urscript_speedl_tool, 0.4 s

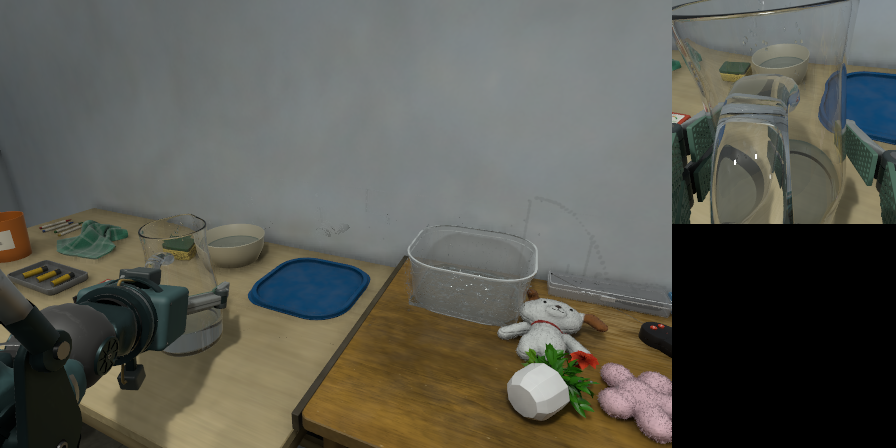R -260 333 578, -2 33 94, 99 11 -2, 114. Camera 1297, 0 36 93, 100 1 0

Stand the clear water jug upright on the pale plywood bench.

speedl(in_tool([-0.010, 0.002, 0.005, 0.00, 0.00, 0.00]), a=5)
rq_move(93)
